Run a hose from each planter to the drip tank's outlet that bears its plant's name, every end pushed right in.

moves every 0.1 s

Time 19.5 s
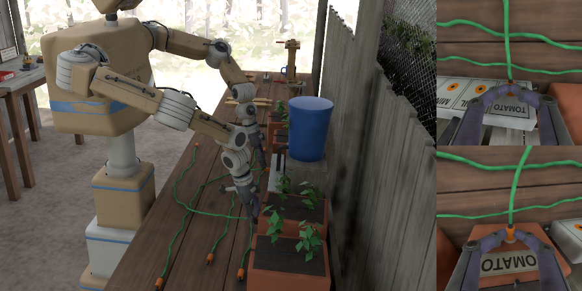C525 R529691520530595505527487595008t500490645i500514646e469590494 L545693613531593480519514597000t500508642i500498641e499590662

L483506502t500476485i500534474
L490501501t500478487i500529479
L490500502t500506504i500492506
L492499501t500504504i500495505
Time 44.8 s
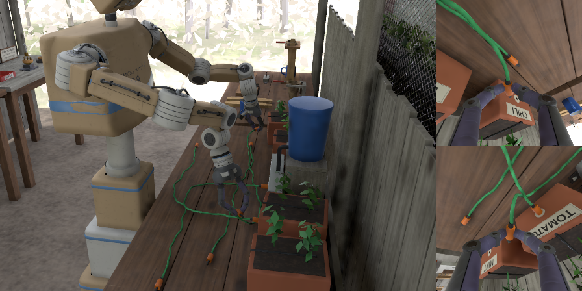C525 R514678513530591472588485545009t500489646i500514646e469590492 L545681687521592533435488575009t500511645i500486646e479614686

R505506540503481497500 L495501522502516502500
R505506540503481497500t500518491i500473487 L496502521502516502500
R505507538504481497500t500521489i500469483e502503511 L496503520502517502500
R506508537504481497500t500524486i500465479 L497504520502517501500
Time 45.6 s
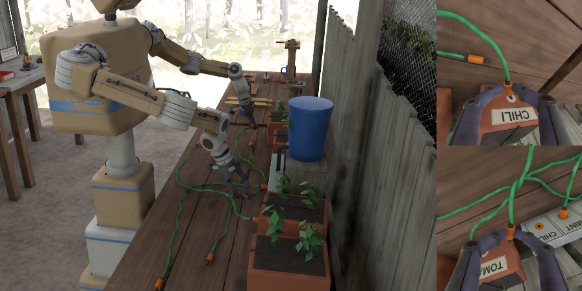C525 R522686547544590502550474583008t500489645i500514645e470594502 L544686705531591527478479595009t500511645i500486646e470609702

R512515533505481498500 L503509517502517500500
R513514526505481499500e500507518 L506508512503517500500t500483492i500526487
R513514517504481499500 L506506508503516500500t500480489i500530483
R511510510503485499500 L505504504502512500500t500477487i500534480
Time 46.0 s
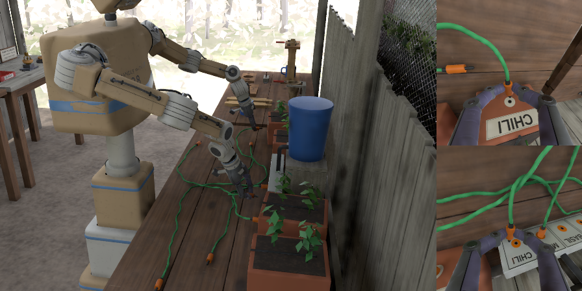C525 R528693559542589519524469592008t500490645i500514645e470598510 L547690711536591522502476597009t500511645i500486646e469607704

R505505505503491499500 L502502502502507500500t500478488i500533481
R501501502 L500499500501504499500t500485492i500525488
Rt500525486i500463477 Lt500487494i500521490
R498499499500500500500t500520490i500470484
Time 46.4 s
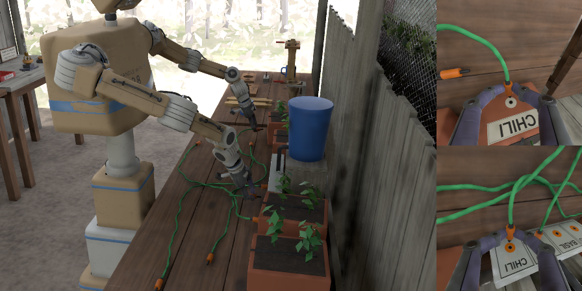C525 R530694561541588524517466593008t500489645i500514645e470599511 L548691712538590521509474596009t500511645i500486646e469607704

Rt500514494i500478490 L499498499
hold
R499498499
hold
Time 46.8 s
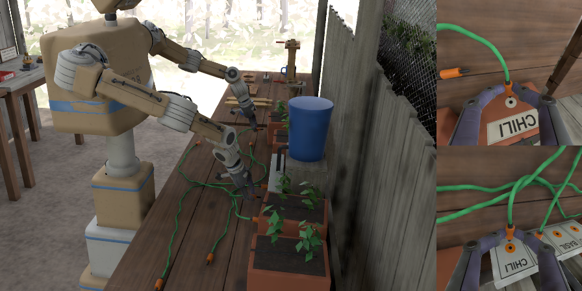C525 R530695561541588524517467593009t500488646i500514646e470599511 L548691712538590521509474596009t500511645i500486646e469607704

R499497499
L498498499
R499498498
hold
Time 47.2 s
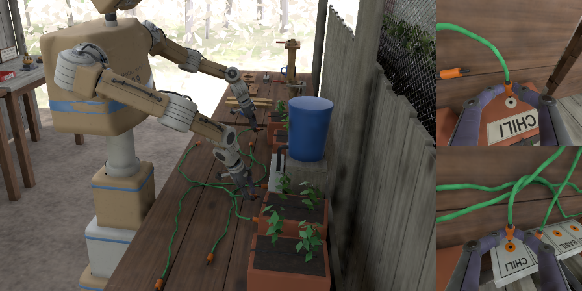C525 R530694560541588524517467593009t500488646i500514646e470599511 L548691712538590521509474596009t500511645i500486646e469607704

R498498499
hold
R501498500500500499500t500516492i500477489 L500497499500502500500t500485493i500522490
R506498500499501497500 L504497501500504500500
R509499499499501497500 L507497501500505500500
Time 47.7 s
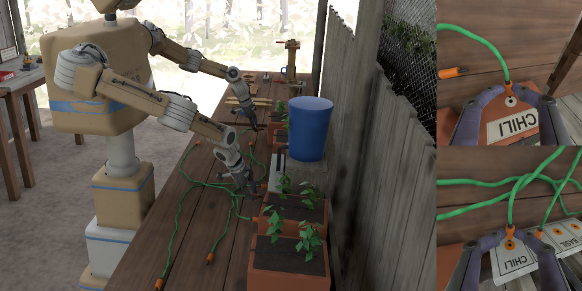C525 R532694561543587523516467593009t500488646i500514646e470599512 L549691712539590519512475596009t500511645i500486646e469607704

R510499499500501498500 L508497500500504500500
R509498498 L508497499500503500500
R508497498500500499500 L508498498
R509498497 L509497497
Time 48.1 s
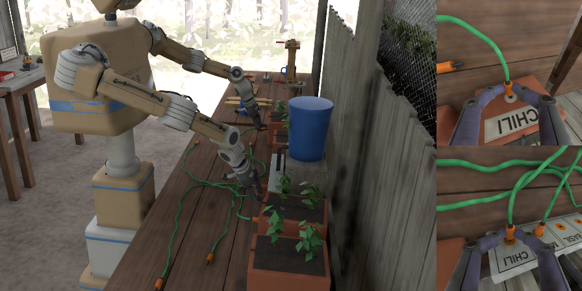C525 R536694560544587523516467593009t500488646i500514646e469600515 L553691712539590518516475595009t500511645i500486646e473606700

R508498497 L508497498
R508497496t500518491i500474487 L508497497
R509498495t500522489i500469483 L509497497t500482490i500528485
R507498496t500525486i500465479 L509498497t500478488i500533481
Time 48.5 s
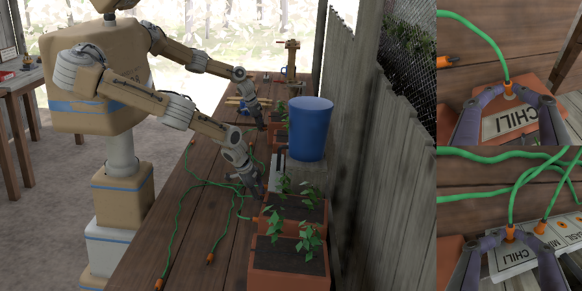C525 R538694560544587524516467593008t500489645i500514646e469601518 L556691712538591518516475595008t500511644i500486646e477606697

R508497495t500528483i500461474 L510496496t500475485i500537477
R510497495t500530481i500457470 L512496495t500473484i500541473
R511497495t500533478i500454465 L513496495t500470481i500545468
R511497495 L512496495t500469480i500546465
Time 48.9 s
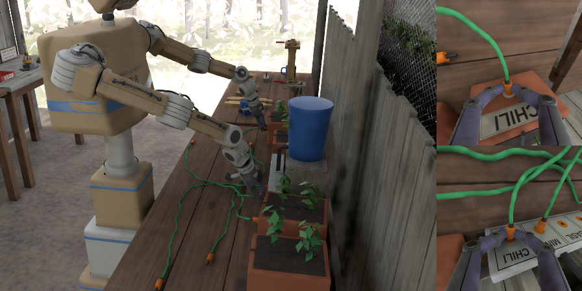C525 R539694560543587524516467593007t500490645i500514645e469602521 L557691712538591518516474595007t500510644i500486646e481605693

hold
L509496495500500498500
hold
hold
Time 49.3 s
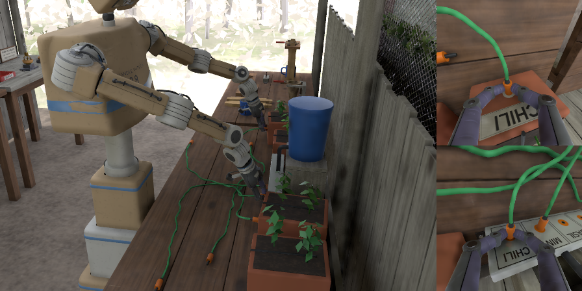C525 R540694559544587524516467593007t500490645i500514645e469602521 L558691712537591519516474595007t500510644i500486645e481605692

R503498497 L505497496
R499499498 L501497497
R497499499 L498498498
R495499499 L495498498
